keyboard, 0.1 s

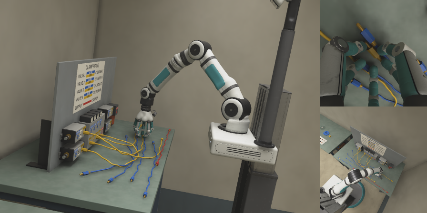R -27 543 1902, 0 100 1, 0 1 -100, 39, tips 0 -34 146, 23 -8 147, 14 20 147, -14 20 147, -23 -8 146. Base. Camera 565, 3 19 98, 99 -15 0

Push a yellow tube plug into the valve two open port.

-
